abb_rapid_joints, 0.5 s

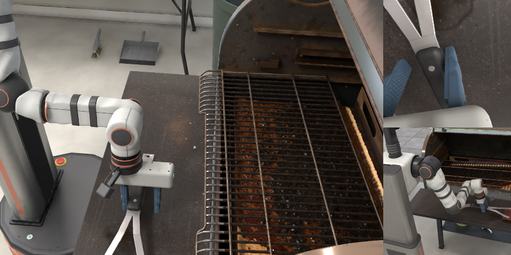R joints -2 22 91 11 -89 -89, 352 -371 37, 0 -19 -98, -100 1 -1, 61. Torso joints 810. Camera 506 -912 805, -2 73 -69, 100 7 4
MoveAbsJ [-1.9,22.0,91.0,10.8,-88.8,-89.0], vmax, fine, tool0;
g_MoveTo 60.7;
Set_torso [809.7];

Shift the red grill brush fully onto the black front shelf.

MoveAbsJ [-2.9,22.6,93.0,11.3,-89.7,-88.4], vmax, fine, tool0;
g_MoveTo 75.3;
